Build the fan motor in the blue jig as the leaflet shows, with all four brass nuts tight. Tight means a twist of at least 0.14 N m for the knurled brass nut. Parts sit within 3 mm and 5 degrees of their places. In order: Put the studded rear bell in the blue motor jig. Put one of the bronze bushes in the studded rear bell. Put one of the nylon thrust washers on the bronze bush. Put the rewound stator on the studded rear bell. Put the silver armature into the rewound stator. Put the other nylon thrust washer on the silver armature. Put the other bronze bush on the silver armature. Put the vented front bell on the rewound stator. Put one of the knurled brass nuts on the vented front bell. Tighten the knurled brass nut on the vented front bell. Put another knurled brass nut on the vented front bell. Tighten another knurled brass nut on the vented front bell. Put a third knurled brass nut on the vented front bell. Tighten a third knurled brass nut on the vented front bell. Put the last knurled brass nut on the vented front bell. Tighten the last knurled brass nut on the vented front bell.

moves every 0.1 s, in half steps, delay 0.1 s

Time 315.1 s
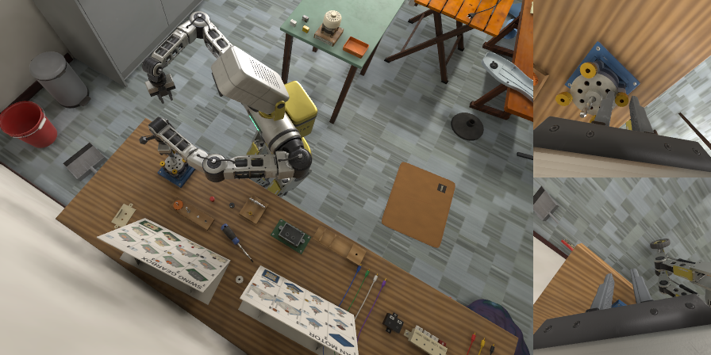C568 R399810467500600500591500542030e440759527 L409826409500600500479500598028e466766365

L500500500500378500500
L500500500500378500500
L500500500500378500500
L500500500500380500500
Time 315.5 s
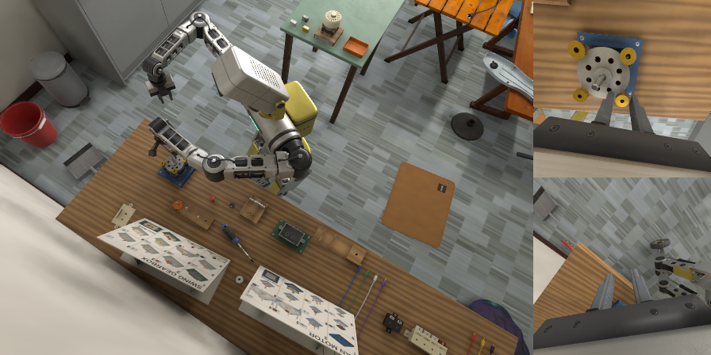C568 R399810467500600500591500542030e440759527 L409826409500600500416500554028e466766365

L500500500500380500500
L500500500500378500500
L500500500500378500500
L500500500500378500500
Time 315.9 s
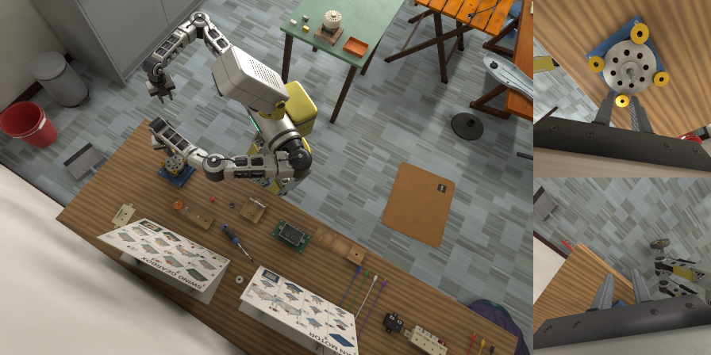C568 R399810467500600500591500542030e440759527 L409826409500600500409500458028e466766366

L500500500500378500500
L500500500500378500500
L500500500500380500500
L500500500500380500500
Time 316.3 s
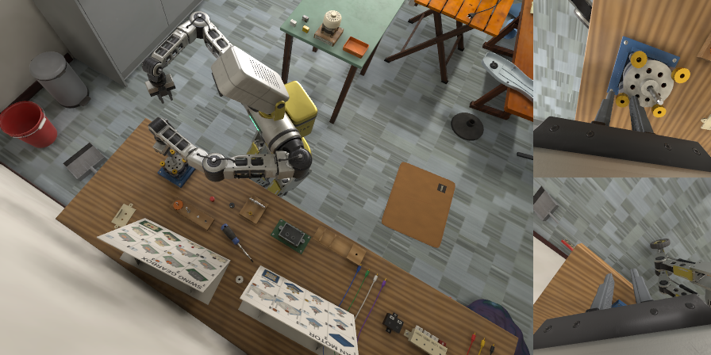C568 R399810467500600500591500542030e440759527 L409826409500600500466500406028e466765366

L500500500500378500500
L500500500500378500500
L500498500500378500500
L500498500500378500500
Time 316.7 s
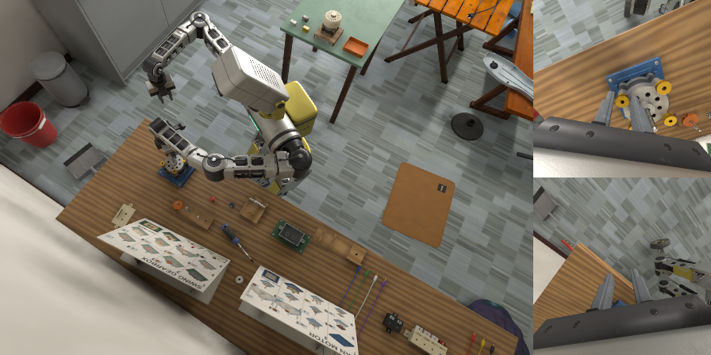C568 R399810467500600500591500542030e440759527 L409826409500600501551500414028e466765365

Re501500502 L500500500500378500500e500504500
L500500500499378498500
L502500499499380498500
L500500500500380500500
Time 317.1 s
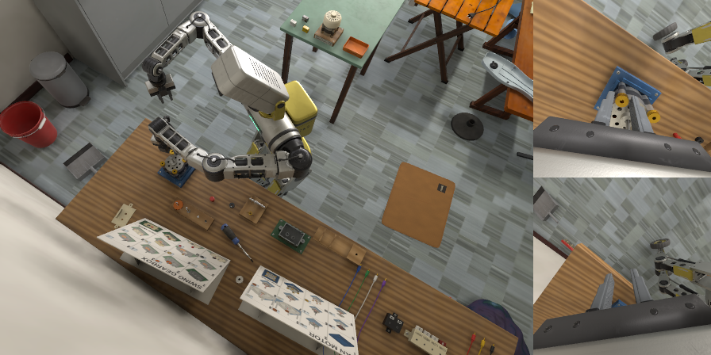C568 R399810467500600500591500542030e440759527 L409826409500600500599500487028e466765365

L500500500500378500500
L499500498500404500472
L500500500500452500500
hold
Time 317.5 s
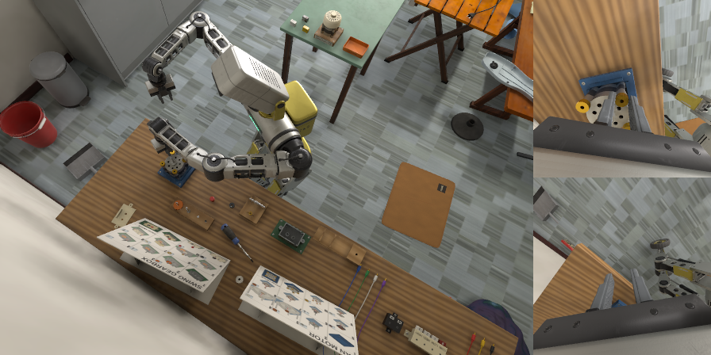C568 R399810467500600500591500542030e440759527 L409826409500600500582500558021e466764365

hold
L500500500500528500500
L500500500500576500500
L500500500500608500500
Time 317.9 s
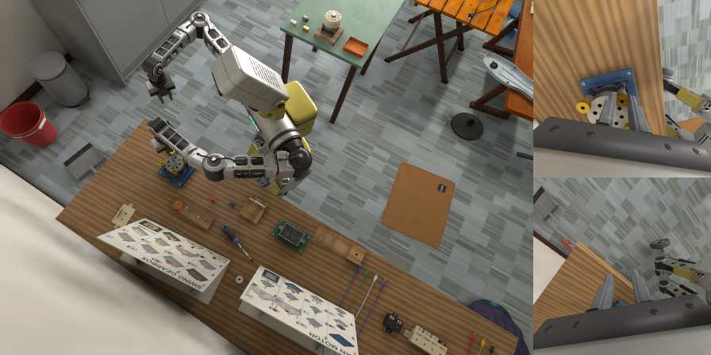C568 R399810467500600500591500542030e440759527 L409826409500600500593500538021e466765365

L500500500500620500500
L500500500500622500500
L500500500500622500500
L500500500500622500500
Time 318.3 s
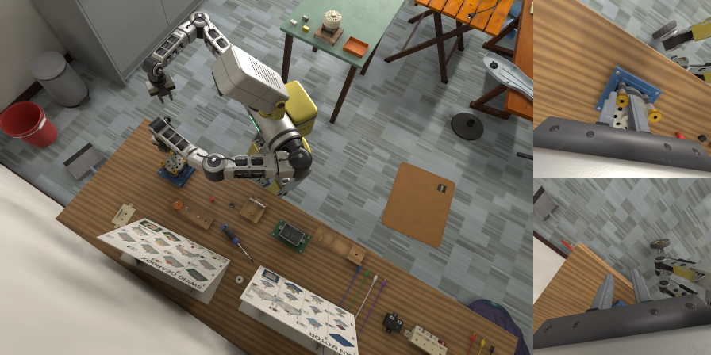C568 R399810467500600500591500542030e440759527 L409826409500600500588500452021e466765365

L500500500500622500500
L500500500500620500500
L500500500500620500500
L500500500500622500500
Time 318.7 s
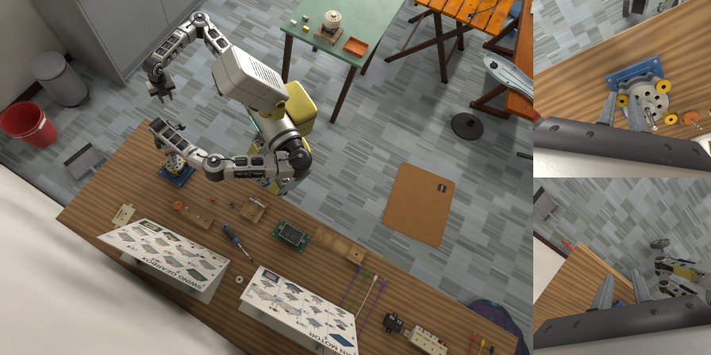C568 R399810467500600500591500542030e440759527 L409826409500600500529500404021e466765365

L500500500500622500500
L500500500500622500500
L500500500500622500500
L500500500500622500500
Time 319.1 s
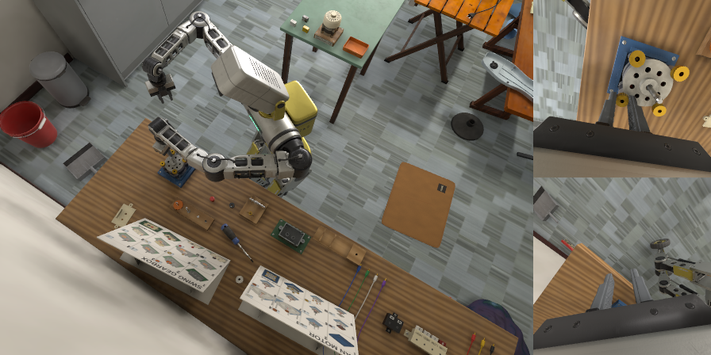C568 R399810467500600500591500542030e440759527 L409826409500600500434500425021e466766366

L500500500500622500500
L500500500500622500500
L500500500500622500500
L500500500502622499500
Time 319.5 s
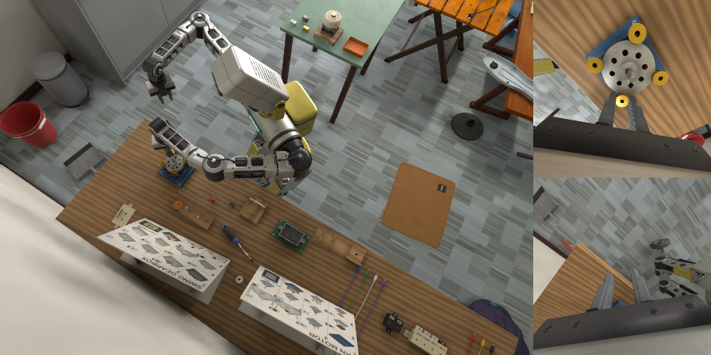C568 R399810467500600500591500542030e440759527 L409826409500600500400500504021e466766366

L500500500502620499500
L501500502500620500500
L500500500500622500500
L500500500500622500500
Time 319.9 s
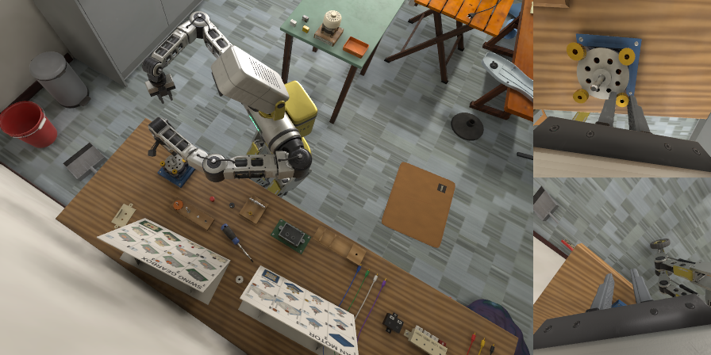C568 R399810467500600500591500542030e440759527 L409826409500600500432500573021e466766365

L500500500500622500500
L500498500500622500500
L500498500500622500500
L500498500500594500500
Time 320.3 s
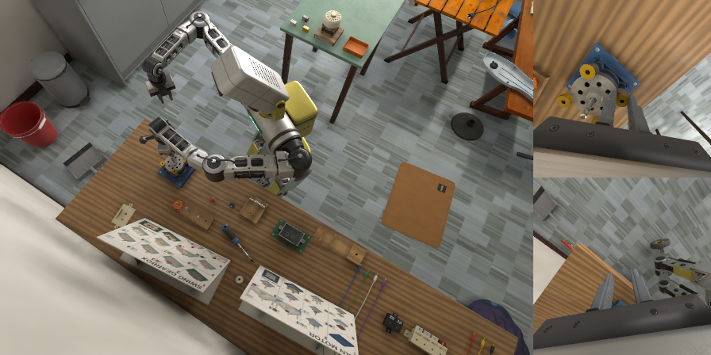C568 R399810467500600500591500542030e440759527 L409826409500600500515500599021e466767365

L500498500500548500500
hold
hold
hold
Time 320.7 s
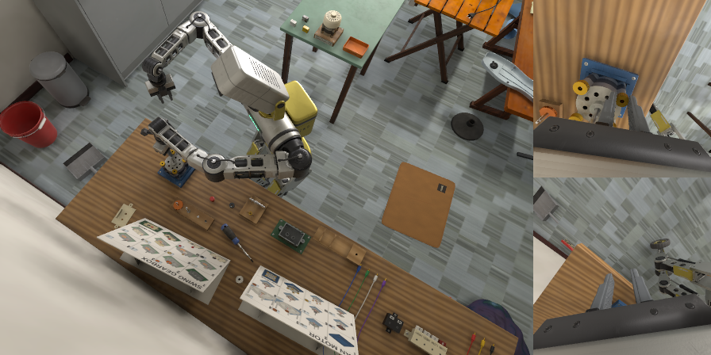C568 R399810467500600500591500542030e440759527 L409826409500600500546500589021e466767365

L500498500500500500510
L500498500500500500507
hold
hold
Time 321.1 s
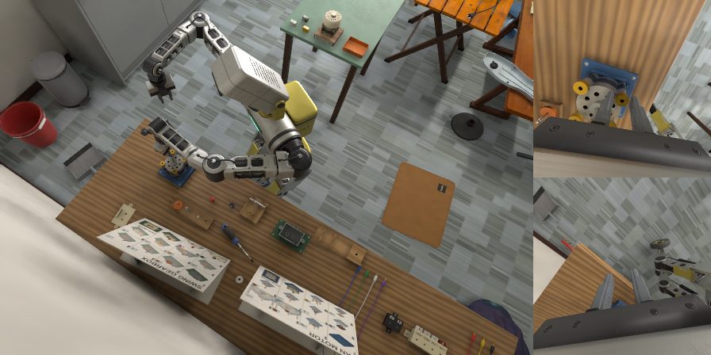C568 R399810467500600500591500542030e440759527 L409826409500600500546500589028e466766365

L500502500500472500500
L500502500500424500500
L503500501500392500500
L500500500500382500500
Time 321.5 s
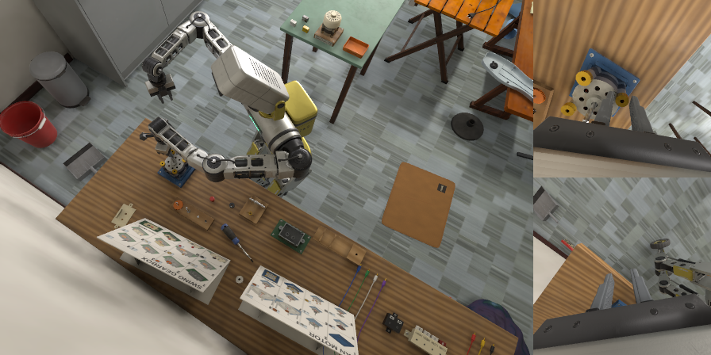C568 R399810467500600500591500542030e440759527 L409826409500600500511500599028e466767365

L500500500500378500500
L500500500500378500500
L500500500500378500500
L500500500500378500500
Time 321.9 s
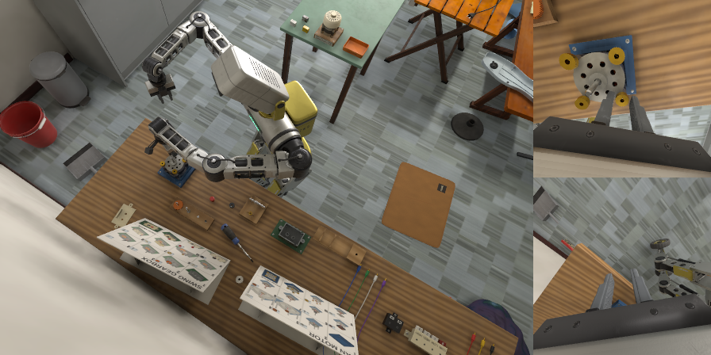C568 R399810467500600500591500542030e440759527 L409826409500600500422500563028e466766366

L500500500500378500500
L500500500500380500500
L500500500500380500500
L500500500500378500500
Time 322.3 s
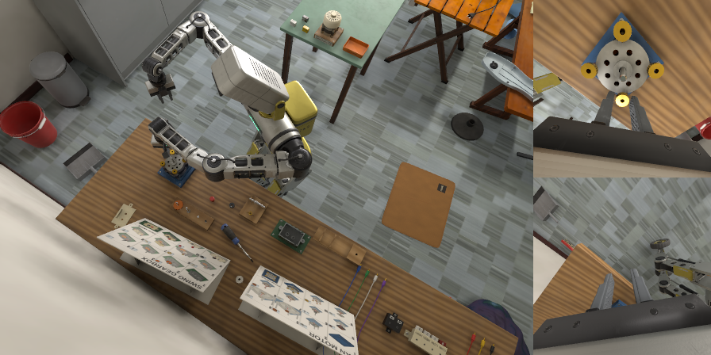C568 R399810467500600500591500542030e440759527 L409826409500600500400500490028e466766366

L500500500500378500500
L500500500500378500500
L500500500500378500500
L500500500500378500500
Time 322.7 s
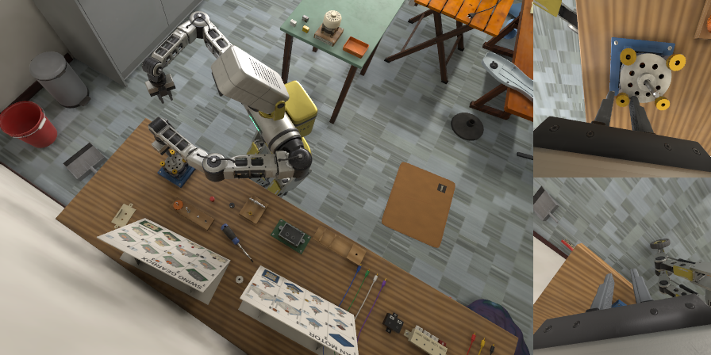C568 R399810467500600500591500542030e440759527 L409826409500600500455500411028e466765365

L500500500500378500500
L500500500500380500500
L500500500500380500500
L500500500500378500500
